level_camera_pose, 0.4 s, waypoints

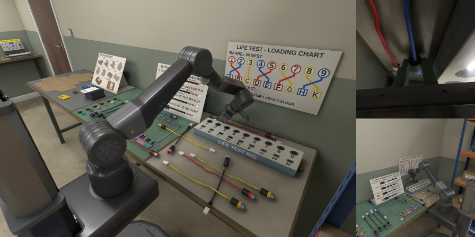R 235 580 952, -40 82 42, -60 12 -79, 22. Base. Camera 605, -1 51 86, 100 2 0
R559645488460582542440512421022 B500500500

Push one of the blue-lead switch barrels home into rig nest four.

R564615475485597517454508412000
